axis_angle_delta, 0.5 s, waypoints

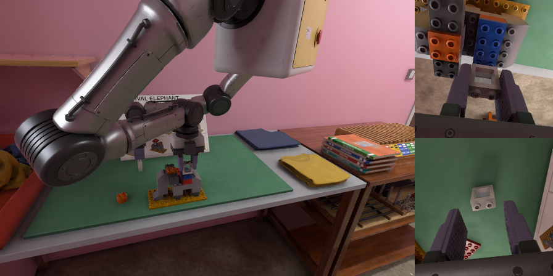R 457 99 87, 0 0 -100, 82 -57 0, 46. L 179 128 148, 0 0 -100, -61 -79 0, 31. Base. Camera -194 586 486, 51 -77 -38, -83 -56 4

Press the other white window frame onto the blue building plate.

right position: 0.0 0.0 0.0
left position: 0.0 0.0 -0.4; gripper: 0.1
base: 0.0 0.0 0.0
